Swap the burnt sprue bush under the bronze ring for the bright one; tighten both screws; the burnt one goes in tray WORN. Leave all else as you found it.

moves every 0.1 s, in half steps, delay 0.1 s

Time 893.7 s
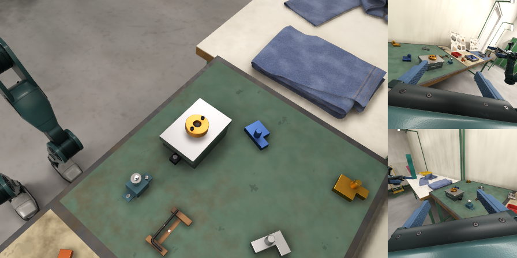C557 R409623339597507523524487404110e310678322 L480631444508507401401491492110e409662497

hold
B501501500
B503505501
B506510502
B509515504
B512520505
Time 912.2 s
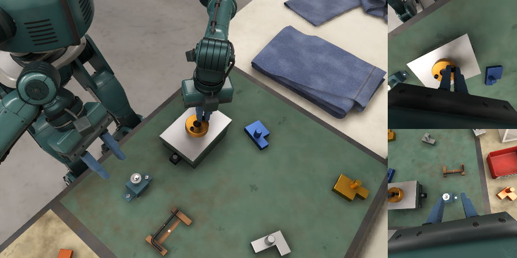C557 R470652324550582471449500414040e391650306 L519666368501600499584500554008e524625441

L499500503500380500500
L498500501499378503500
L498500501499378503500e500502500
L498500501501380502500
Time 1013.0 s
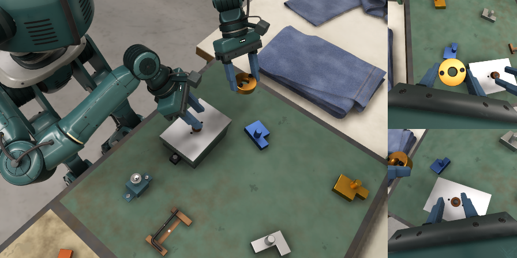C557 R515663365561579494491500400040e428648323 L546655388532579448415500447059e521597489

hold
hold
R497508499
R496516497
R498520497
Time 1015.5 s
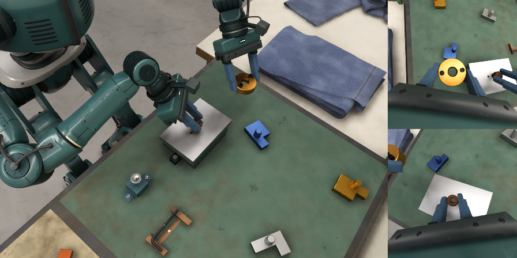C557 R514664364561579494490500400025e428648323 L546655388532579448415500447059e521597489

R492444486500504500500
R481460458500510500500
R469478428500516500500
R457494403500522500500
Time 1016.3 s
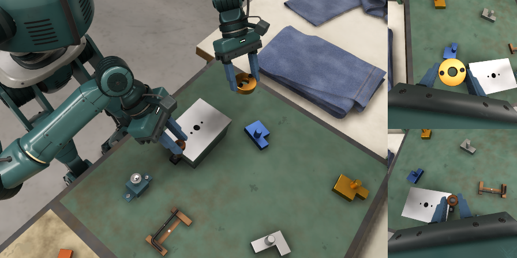C557 R501655334558579480467500406025e409645310 L546655388532579448415500447059e521597489

R446508383500528500500
R446506379500526500500
R445506382500526500500
R446506383500528500500
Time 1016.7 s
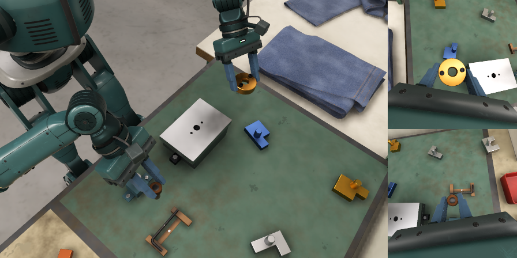C557 R489657309553579469449500414025e393644305 L546655388532579448415500447059e521597489

R446506383498528501500
R446508383498526501500
R446506383500526500500
R445506382500528500500
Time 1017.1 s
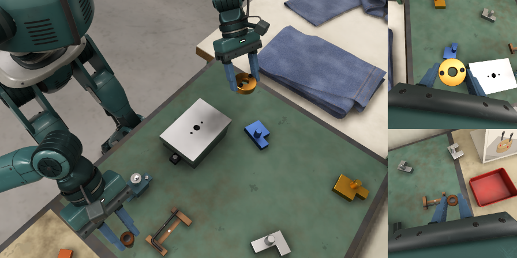C557 R476659280544579458431500428025e382643303 L546655388532579448415500447059e521597489

R445506386499528498500
R452506403499522498500
R462504425500518500500
R479502454
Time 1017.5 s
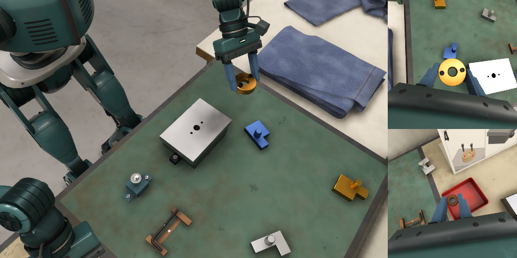C557 R467660261537579451421500439025e377641303 L546655388532579448415500447059e521597489

R492500482498504501500
hold
R500498500
hold
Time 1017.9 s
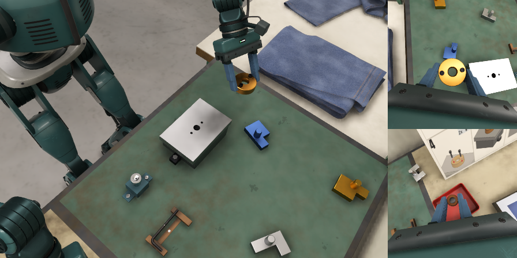C557 R465660257535579450418499442025e377641303 L546655388532579448415500447059e521597489

hold
R500508500
R498520501
R498540501
R500552500499500498500
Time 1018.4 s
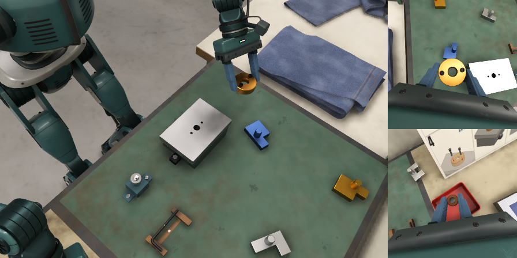C557 R465665257535579450418499442025e376642303 L546655388532579448415500447059e521597489

R500550500
R498538501
R498524501
R500518500
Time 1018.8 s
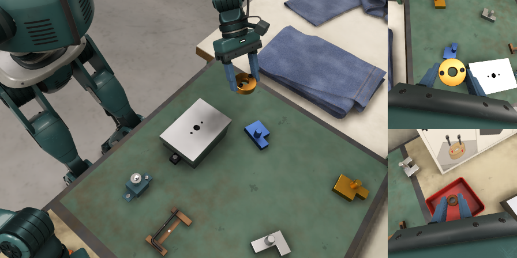C557 R465674257536579450419500442025e374645304 L546655388532579448415500447059e521597489

R500508500
R500504500500500500515
hold
hold
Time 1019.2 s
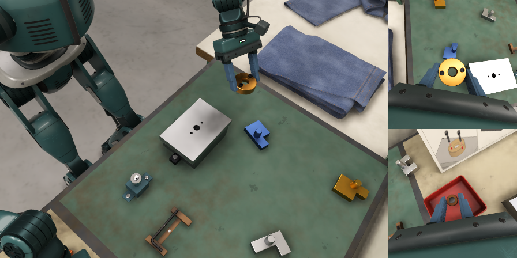C557 R465675257536579449418500442040e374646304 L546655388532579448415500447059e521597489

hold
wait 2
R498488501
R499472503
R501458511500498500500
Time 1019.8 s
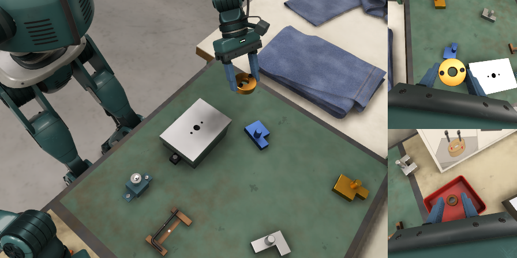C557 R465673257536579450418500442040e375645304 L546655388532579448415500447059e521597489

R505454525502496499500
R511468553500490500500
R517486580501484502500
R519500599501480502500
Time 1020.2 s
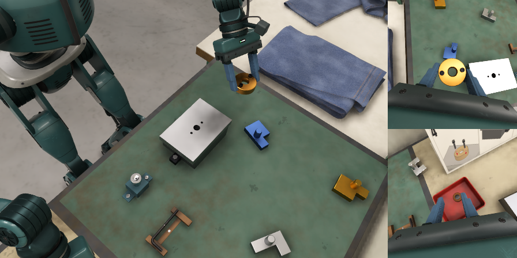C557 R467666265538579452422500438040e375644304 L546655388532579448415500447059e521597489

R520502610501478502500
R522502614501478502500
R524502613503478501500
R524502613503478501500
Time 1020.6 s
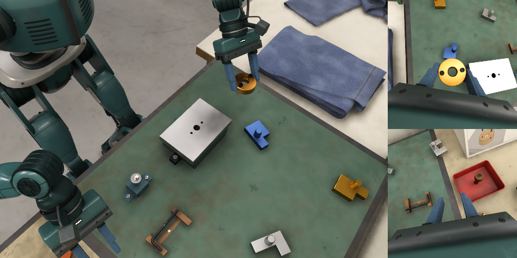C557 R472666292546580460434500425040e377646304 L546655388532579448415500447059e521597489

R521502612501478502500
R522502614501478502500
R521502612503478501500
R518500598503480501500
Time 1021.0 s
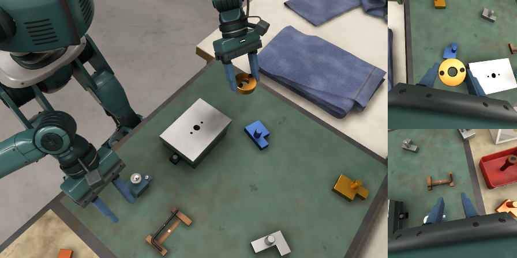C557 R477666316551580468447500415040e385649305 L546655388532579448415500447059e521597489

R514500579501484502500
R510500550501490502500
R506502522
R501500506
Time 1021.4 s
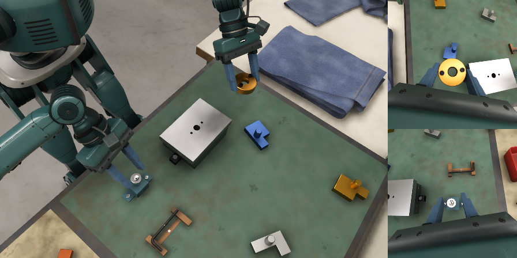C557 R479666327552581473454500411040e391651307 L546655388532579448415500447059e521597489

hold
hold
hold
R501506502500498500500
R501514502
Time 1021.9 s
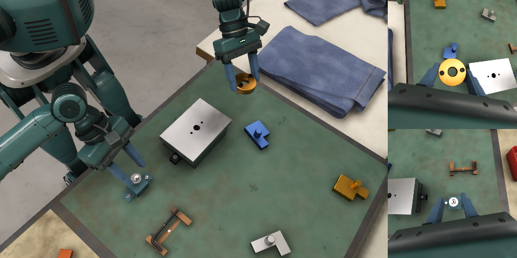C557 R479667328552581473455500411040e391651307 L546655388532579448415500447059e521597489

R501522502
R499526503
R499528503
R500524500
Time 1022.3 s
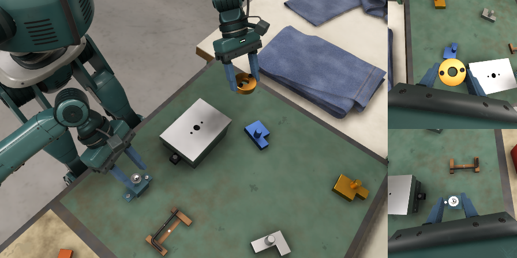C557 R479672328553581474455500411040e390653308 L546655388532579448415500447059e521597489

R499518498
R499510498
R500504500
hold
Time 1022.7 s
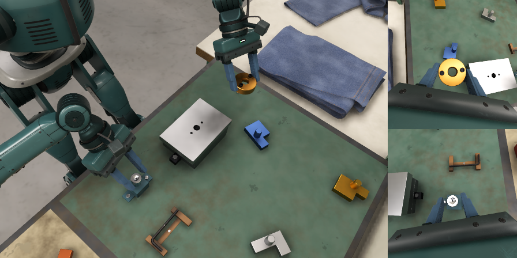C557 R479674328553581474455500411040e389654308 L546655388532579448415500447059e521597489

hold
R500500500500500500460
hold
hold
hold
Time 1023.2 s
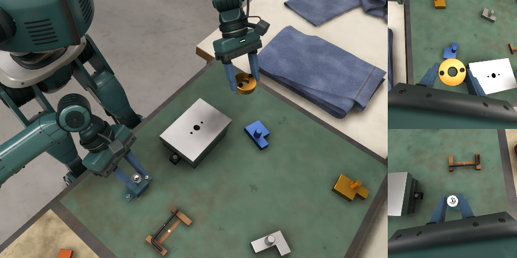C557 R480674328553581474455500411025e389654308 L546655388532579448415500447059e521597489

hold
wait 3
R498488501
R498476501
R500454500
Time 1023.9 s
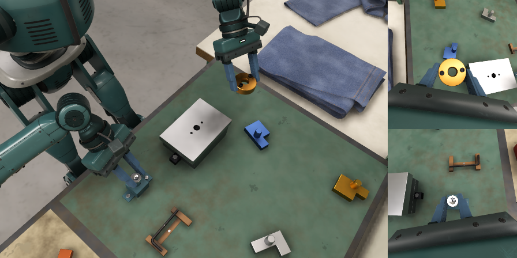C557 R479672328553581474455500411025e389654308 L546655388532579448415500447059e521597489

R501438502
R504432507500498500500
R511436515500496500500
R529454532500490500500
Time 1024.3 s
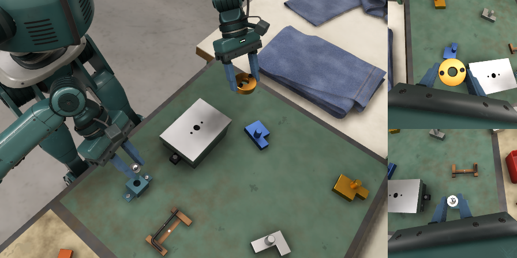C557 R481658330553581475457500410025e396648307 L546655388532579448415500447059e521597489

R552472551500484500500
R569488569500480500500
R574496580500478500500
R577500585499476498500
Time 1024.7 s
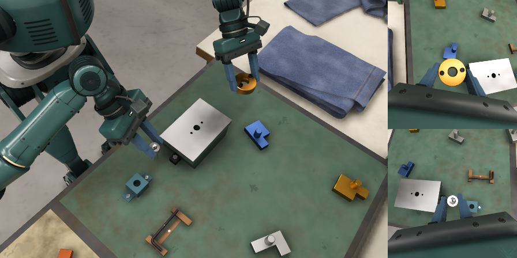C557 R496655345556581483471500404025e412646312 L546655388532579448415500447059e521597489

R578498582499476498500
R577498581501476497500
R569500574502478499500
R551506554500484500500
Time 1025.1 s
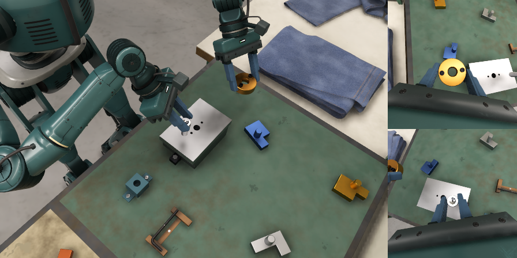C557 R512656361558581493487500401025e427644321 L546655388532579448415500447059e521597489

R533512534499490498500
R514512517
R503512505
R500506500
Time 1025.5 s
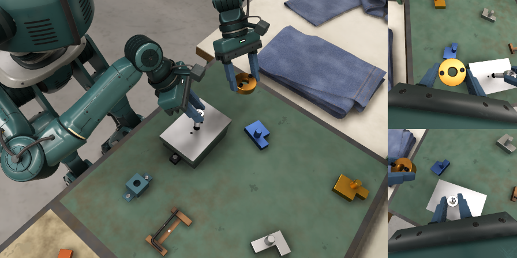C557 R515658364559581494490500401025e430645324 L546655388532579448415500447059e521597489

R499502498
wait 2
R500502500
R499504498
R499506498
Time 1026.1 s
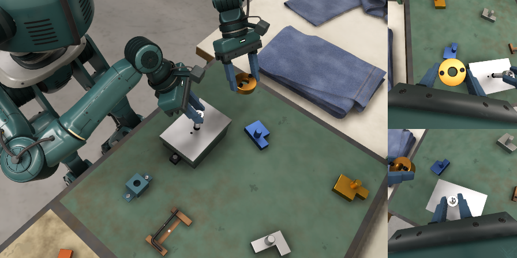C557 R515659364559581494490500401025e430645324 L546655388532579448415500447059e521597489

R498508501
R498510501
R500510500
R500506500
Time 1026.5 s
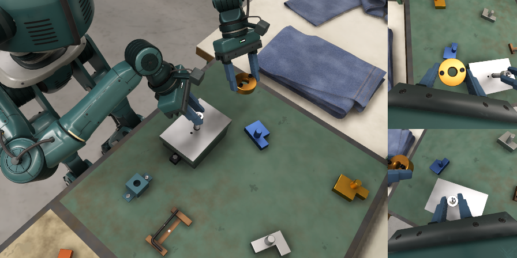C557 R515661364559581494490500401025e429646324 L546655388532579448415500447059e521597489

hold
hold
R497506499
R499512498
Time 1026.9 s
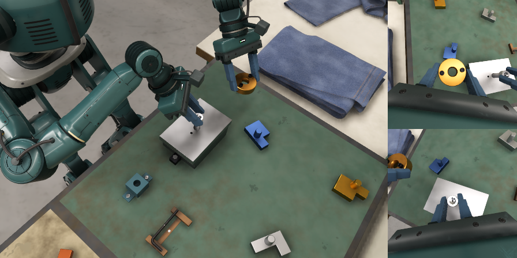C557 R515662364559581494490500401025e429647324 L546655388532579448415500447059e521597489

R500522500
R500530500
R500530500
R500524500
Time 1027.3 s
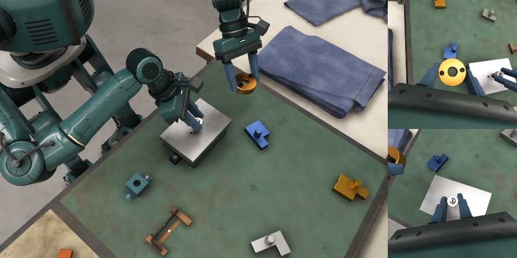C557 R515668364559581494490500401025e428650324 L546655388532579448415500447059e521597489

R498516501
R498512501
hold
R500502500501500502515
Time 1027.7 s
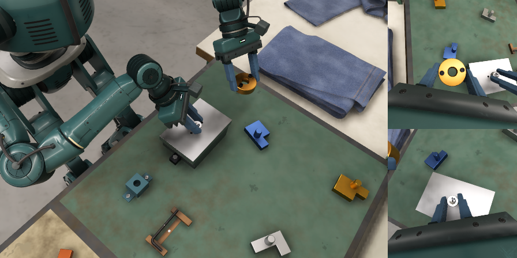C557 R515670364559581494490500401026e427651324 L546655388532579448415500447059e521597489

hold
hold
hold
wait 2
R500486500
